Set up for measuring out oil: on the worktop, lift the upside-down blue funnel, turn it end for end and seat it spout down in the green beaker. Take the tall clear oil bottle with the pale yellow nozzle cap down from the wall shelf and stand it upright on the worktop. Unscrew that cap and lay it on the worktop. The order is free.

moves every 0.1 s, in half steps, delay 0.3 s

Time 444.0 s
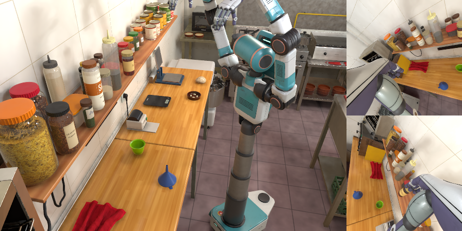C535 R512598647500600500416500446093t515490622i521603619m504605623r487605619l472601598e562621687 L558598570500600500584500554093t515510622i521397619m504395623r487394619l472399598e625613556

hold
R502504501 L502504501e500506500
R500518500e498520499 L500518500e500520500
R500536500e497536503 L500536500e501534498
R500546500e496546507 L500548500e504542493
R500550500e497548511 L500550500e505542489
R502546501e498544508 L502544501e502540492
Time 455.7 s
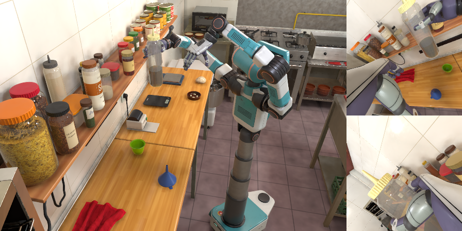C535 R480645603508499400400500492066t515507623i521590623m503585623r488587619l472599600e535686717 L527653577500600500597500524093t515510622i521397619m504395623r487394619l472399598e610640536

R548588513500476500500 L474558511500516500500
R543590511500476500500l500499501 L474556511502516501500
R539594508500474500500 L474556511502516501500
R538596505500472500500 L478558510500516500500
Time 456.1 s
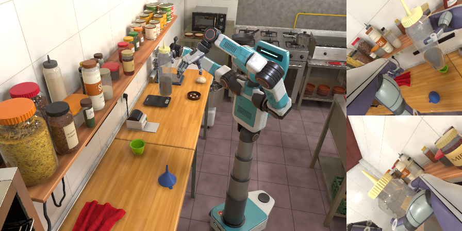C535 R492664606525499403403500475066t515507623i521590623m503585623r487587619l472598600e538706723 L519666579500600500599500512093t515510622i521397619m504395623r487394619l472399598e605644533

R538594505502472501500l500499501e519564506 L482560511499516502500
R533594502501472502500 L483560514499518502500
R528598498499472502500 L481560513500518500500
R522598496500470500500t502535493r500495500l500498501e503580478 L479562513500518500500
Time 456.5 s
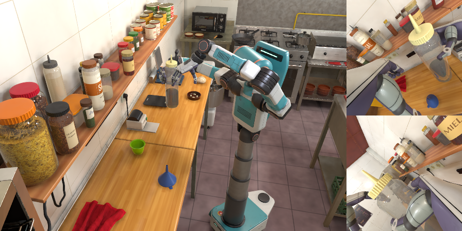C535 R501685608544499410410500456066t515507623i521590623m503585623r487587619l472597601e542723725 L514679582500600500600500500093t515510622i521397619m504395623r487394619l472398598e600650529

R521598494502468501500e498594464 L483562514502518501500
R520596489501466502500e494592452 L490562514502518501500
R517598484499466502500e492576452 L492562512500518500500
R513600479500466500500t502535492i500483501m501489499l500498501 L493562510500518500500
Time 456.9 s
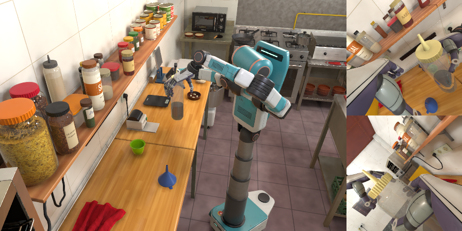C535 R507707608562499422422500438066t515507623i521590623m503585623r487587619l472595602e543741720 L509693585500600500599500486093t515510622i521397619m504395623r487394619l472398598e594657526

R506600479502466501500 L494562513500520500500e483530488
R503598478501464502500 L496562513500520500500e485530489
R501596475501464502500 L498562512500520500500e483534488
R498594472501466502500l500498501 L502564513500520500500
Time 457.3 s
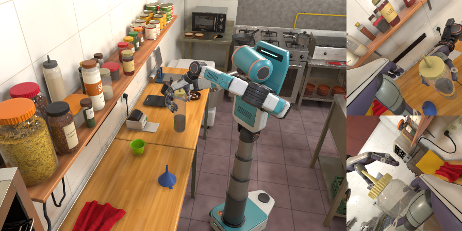C535 R511729605581498441441499419066t515507623i521590623m503585623r487587619l472594603e540756709 L507707588500600500596500472093t515510622i521397619m504395623r487394619l472399598e590664523

R496592472500466500500 L504562514500520500500
R496592472500466500500 L504562514500520500500
R495590474501468502500 L506564514502520501500
R496586478501476502500l500498501 L511564514502520501500
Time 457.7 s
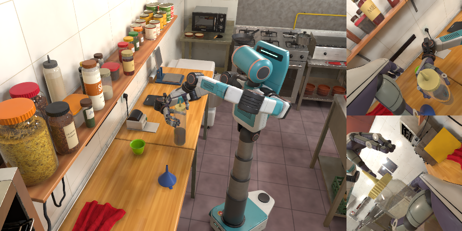C535 R511751600594499465465498406066t515507623i521590623m503585623r487587619l472592603e534765691 L507721591500600500590500457093t515510622i521397619m504395623r487394619l472399598e586672521

R498578487499486502500 L512562514500520500500
R499568496499492502500e491504468 L512554514500520500500e489530497
R503552503e494500486 L514544517500516500500e492524498
R501532502r501494500l500498501 L510528509500510500500
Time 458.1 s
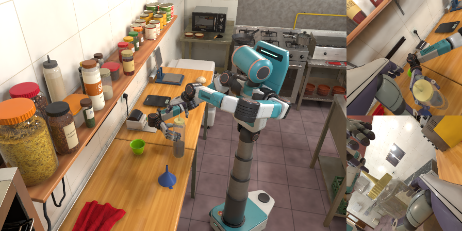C535 R510771595599499485485498401066t515507623i521590623m503585623r487587619l472590604e531770674 L508735593500600500583500444093t515510622i521397619m504395623r487394619l472399598e582682518

R501514496 L504512501
L501502496
hold
hold
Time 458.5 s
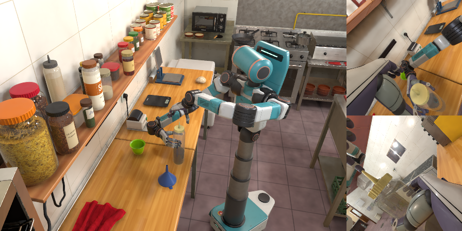C535 R510782596599499488488498401066t515507623i521590623m504585623r487587619l472588605e530770672 L510744596500600500576500435093t515510622i521397619m504395623r487394619l472399598e581686518

hold
hold
L503496503
hold
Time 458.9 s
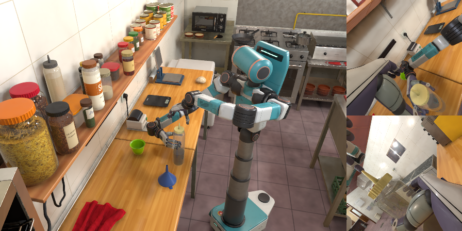C535 R510782595599500488488498401066t515507623i521590623m504585623r488587619l472588605e530770672 L510744596500600500577500436093t515510622i521397619m504395623r487394619l472399598e581686518

R502498501
hold
hold
R502498501
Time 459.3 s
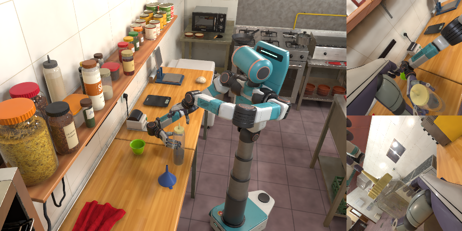C535 R510782595599500488488498401066t515507623i521590623m504585623r488587619l472588605e530770672 L510744596500600500577500436093t515510622i521397619m504395623r487394619l472399598e581685518

R502502501
R503506503
R502508501
R500510500 L500500500
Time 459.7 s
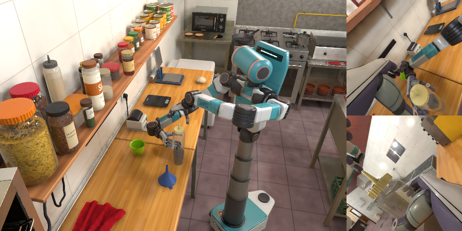C535 R510782595599500488488498401066t515507623i521590623m504585623r488587619l472588605e530770671 L510744596500600500577500436093t515510622i521397619m504395623r487394619l472399598e582685518

R499510502
R501508502
R502508501
R501510498
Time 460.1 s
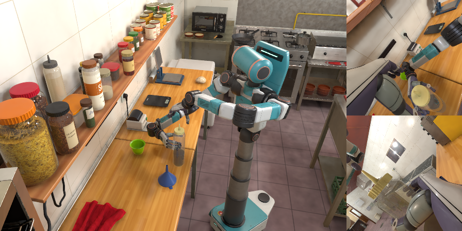C535 R510785595599500488488498401066t515507623i521590623m504585623r488587619l472588605e530771671 L510744596500600500577500436093t515510622i521397619m504395623r487394619l472399598e581685518

R501510498
R502498501
hold
hold
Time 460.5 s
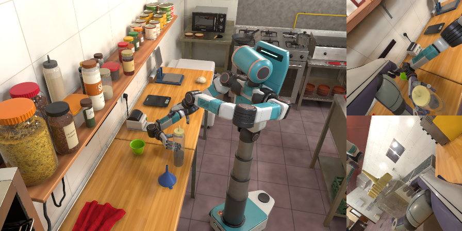C535 R510786595599500487487497401066t517507623i521590623m504585623r488586619l472588605e530771669 L510744596500600500577500436093t515510622i521397619m504395623r487394619l472399598e581685518

hold
Rt499535492l500499500
hold
Rl500501500 L500500500t500499500i500501500m500501500r500501500l500501500
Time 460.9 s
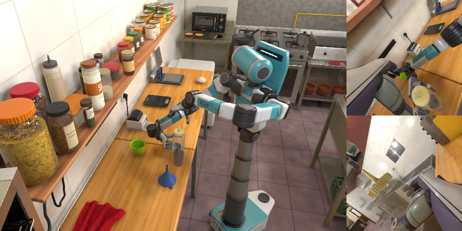C535 R510786595599500488488498401066t517507623i521590623m504585623r488586619l472588605e530771670 L510744596500600500577500436093t515510622i521397619m504395623r487394619l472399598e581685518

R502498499 L502512501t500496500i500504501m500504500r500505500l500503502
L503528503t500492500i500507502m500508500r500508500l500505503
R502498501 L501546502t500490500i500509503m500510500r500510500l500507504
R501500498t499535492l501498500 L498558499t500496500m500505500r500504500
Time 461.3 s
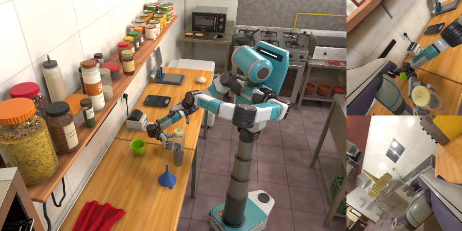C535 R510786595599500487487498401066t516507623i521590623m504585623r488586619l472588605e530771670 L510744596500600500576500436093t515509622i521397619m504396623r487395619l472399599e581686518

L498558499t500496500i500501500m500505500r500504500
Rl501500500 L502552501t500497500i500501500
Rl500504499 L502546501i500502500m500501500
L500542500t500487500i500508501m500503500r500501500
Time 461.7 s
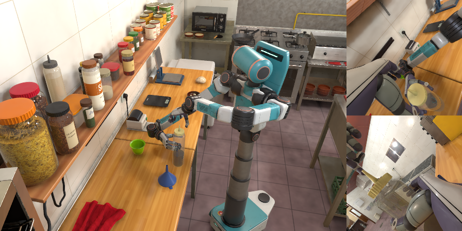C535 R510786595599500488488498401066t516507623i521590623m504585623r488586619l472587605e530771670 L510755596500600500577500436080t515501622i521406622m504405623r488404620l472406602e579692518

Rt498535492l499500500 L500532500t500499500i500501500m500501500
L502520501
L502510501i500497500e496498505
Ri500483501l500501500
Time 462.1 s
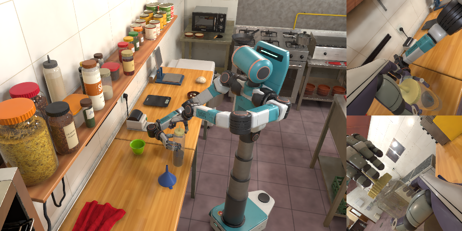C535 R510786595599500488488498401066t516507623i521590623m504585623r488586619l473590604e530771670 L510765596500600500577500436068t515493622i521411622m504408623r488407620l472407603e578697518

hold
hold
hold
Rr500494501l500498501
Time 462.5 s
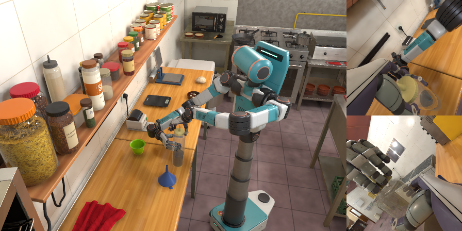C535 R510786595599500488488498401066t516507623i521590623m504585623r488586619l472589604e530771670 L510767596500600500577500436074t515497622i521408622m504408623r488407620l472407603e577696518

R502500501
L502498501
R500500500r500496500
hold
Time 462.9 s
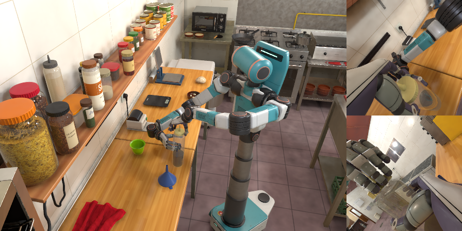C535 R511786595599500488488498401066t516507623i522590623m504585623r488587620l472589604e530771670 L510767596500600500577500436074t515497622i521408622m504408623r488407620l472407603e578696518

hold
Rt498538490i499482501m501488498r500495500l500498500 Lt500497500i500503501m500503500r500502500l501502501
R502500501t499540489i499480501m501487498 Lt500495500i500505501m500505500r500504500l501504502
Rl501500500 Li500505501m500505500r500504500
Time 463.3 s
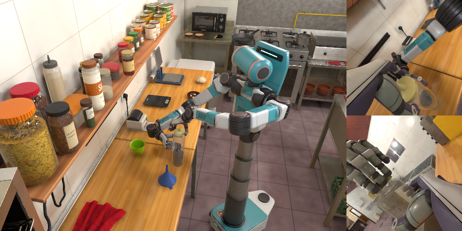C535 R510786595599500488488498401066t515507623i522590623m504585623r488587620l472588604e530771670 L510767596500600500576500436074t515497622i521408622m504408623r488407620l472407603e578696518

Rm500487498l500505499 Lt500497500i500505500m500505500r500504500l500504501
Lt500498500i500504500m500505500r500504500l500504501
Rl499500500 Lt500498500i500503500m500505500r500504500
Lt500498500i500505500m500505500r500504500l500499500
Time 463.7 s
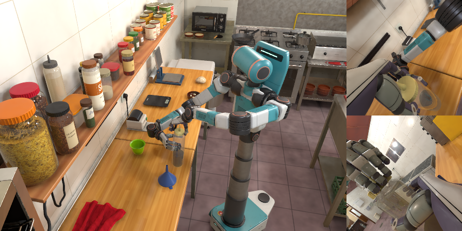C535 R510786595599500488488498401065t515507623i521590623m504585623r488587620l472587605e530771670 L510767596500600500576500436066t515493622i521412623m504412623r488410620l472410604e578696518

Lt500497500i500505500m500500499r500505500
Lt500497500i500499500m500499500r500505500l500499500
Rl500501500 Lt500494500i500502500m500503500r500506500l500504501
Lt501479497i499511500m500508500r500505500l500507502
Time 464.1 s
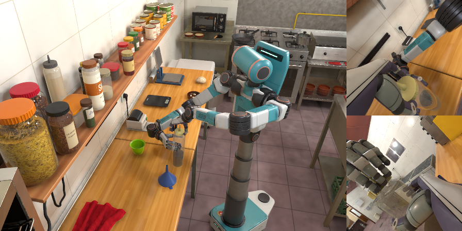C535 R510786595599500488488498401065t515507623i521590623m504585623r488587620l472589604e530771670 L510767596500600500576500436058t515490622i521417623m504417623r488415620l472413605e578696518

Lt502466491i499521498m500512498l500508502
R504500501l501499500 L504500501t503463489i499523498m500513498
R502500501500500500500 L502500501500496500500t503463488i499524497m500515497r500501500
R501502498500504500500 L499500498500478500500r500502500l500502500
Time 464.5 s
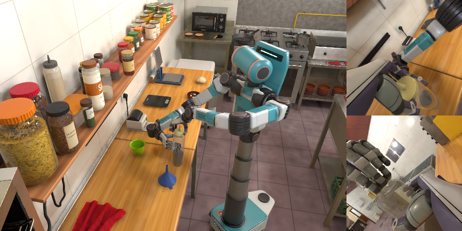C535 R510786595599500487487498401065t515507623i521590623m504585623r488587620l472590604e530771670 L510767596500600500576500436055t515487622i521418623m504417623r488422620l472417606e578696519

R501500498500508500500r500494500l500502499 L499500498500458500500e496494507
R503500503500514500500 L499500502498434499500e488534507
R503500503500520500500t500540489l499504499 L498500501500414500500t508464488m500516497r500506499e479554515
R501500502500524500500l499504499 L496500499500400500500
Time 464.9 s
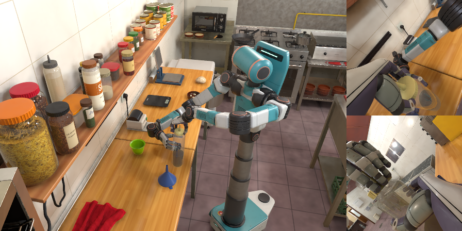C535 R510786595599500486486498401065t515507623i521590623m504585623r488587620l473589604e531771671 L510767596500600500583500444053t512486622i521419623m504417623r488423620l472422607e577695519

R501500504500524500500 L498500501500394500500
R502500507498524499500l500499500 L496500505498392499500i499524497r500501500e449520581
R503500505498524499500 L497500503498390499500t502463488r500499500e450554583
R501500502500524500500 L499500498498390499500e457558587
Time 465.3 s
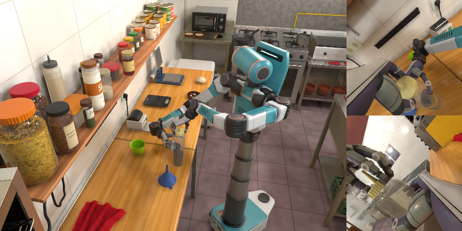C535 R510786595596501472472499404065t515507623i521590623m504585623r488587620l472594602e536774679 L510767596501600501600499507053t516486622i521418623m503418623r487426619l472422607e570702527

R504500501500524500500l500503499 L499498496498390499500
R503500503500520500500e529500530 L501500498498404499500t501463487r500503500
R503500503500516500500 L501500498498422499500e480502565
R502500501500510500500 L501500496496452499500
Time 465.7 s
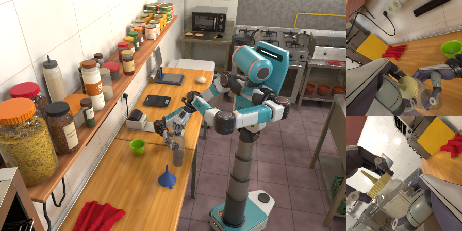C535 R510786595590500456456498410065t515507623i521590623m504585623r488587620l472592603e542776687 L509767596500600501562499578053t517486623i521418623m503418623r487425619l472422607e561712545

Rt501540489l500498501 L502500499498482499500r501499500
R502500501 L501500498498496499500
L501500498
R501500502l500498501 Lt502466490i500522497m501514496r500503499
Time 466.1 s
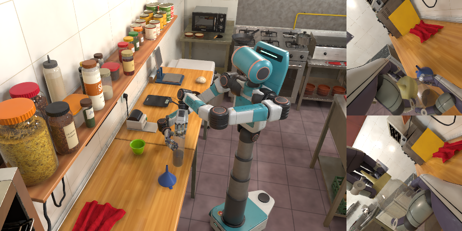C535 R510786595585500447447498415065t514507623i521590623m504585623r488587620l472596602e545776690 L509766596500600501518499598053t515486622i521418623m503418623r487425620l472422607e559713553

Lt501484497i500510500m501506499r500502500
L501500498t501500500i499500500m499500500r500499500
Rt502540489l500498501 Lt500501500i499499500m500499500l500499500
Lr500498500
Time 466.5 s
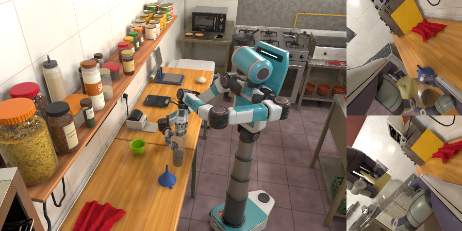C535 R510786595585500447447498415065t514507623i521590623m504585623r488587620l472593603e545776691 L509766596500600501517499599053t515486623i521419623m503418623r487425619l472422607e559713554

L502500499498512499500i500499500m500499500r500498500l500498500
Rl500498501 L502500501500528500500t500501499i500498500m500498500r500497500l500497500
L502502501500550500500t500505499i500494500m500495500r500494500l500495499
L502502501500576500500t499509499i500491499m500492500r500488500l500492498
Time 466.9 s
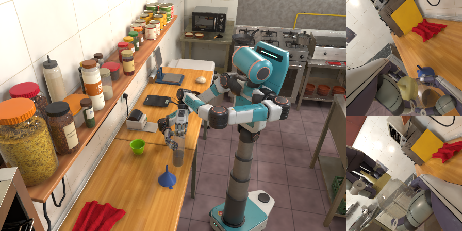C535 R510786595585500447447498415065t514507623i521590623m504585623r488587620l472591604e545776691 L509766596500600500518500598057t515489623i521417623m503416623r487423620l472421607e559712553

L504500501500590500500t499510499i500490498m501491499r500487500l501491497e524488428
L504498501502592501500t500505500i500494499m501495499l500492497e529500423
Rt503540489l500498501 L503498503502590501500t500500501i500498500m501499500l500494498
L503498503502590501500i500501500m500501500
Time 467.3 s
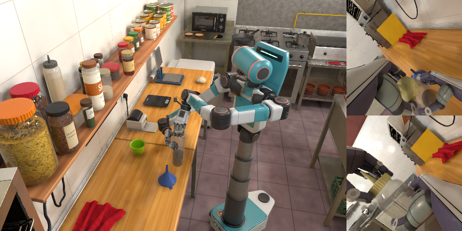C535 R510786595585500447447498415065t514507623i521590623m504585623r488587620l472589604e545776691 L509767596500600500560500580071t515496622i521409622m503410623r487414620l472414605e563709542

R500500500 L504498501500590500500t500499500i500502500
L506498500500590500500i500502501
L506498500502590501500
R500500500 L502500499502588501500
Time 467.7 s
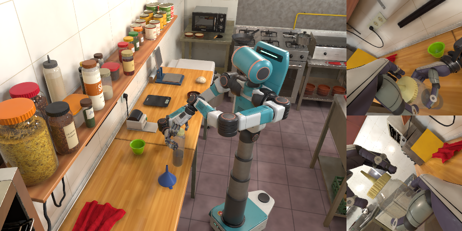C535 R510786595585500447447498415065t515507623i521590623m504585623r488587620l472588605e545776691 L509767597501600500597499523076t515498622i521406622m504407623r487407620l472407603e570707526

R500500500 L499500496502578499500
L499498498502564499500
L500498500502542501500
hold
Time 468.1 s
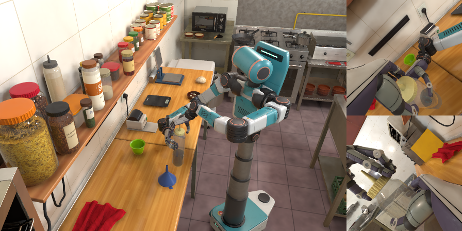C535 R510786595585500447447498415065t516507623i521590623m504584623r488586620l472588605e545776690 L511767597500600499590500457075t515498622i521408622m504407623r487407620l472407603e578707517

L502500501500504500500
hold
hold
L500498500t500497500i500504501m500504500r500503500l500503501
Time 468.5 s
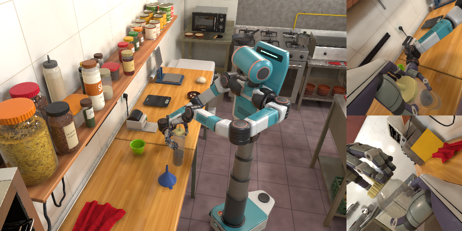C535 R510786595585500447447498415065t516507623i521590623m504584623r488586620l472588605e545776690 L510767596500600500577500436075t515498622i521408622m504407623r487407620l472407603e578708516

Lt500495500i500505501m500505500r500504500l500504502
Rt500540489 Li500505501m500505500r500504500l500503501
Lt500496500i500505500m500505500r500504500l500502501
Lt500497500m500505500r500504500l500503501
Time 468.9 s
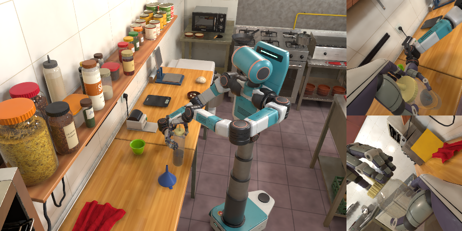C535 R510786595585500447447498415065t516507623i521590623m504584623r488586620l472588605e545776691 L510767596500600500576500435072t515496622i521410623m504409623r487409620l472409603e578708516

Li500503500m500505500r500504500l500504501
Lt500497500i500505500m500505500r500504500l500504501
Lt500497500i500506500m500501500r500504500
R500500500 Lt500497500i500499500m500499500r500505500l501500500
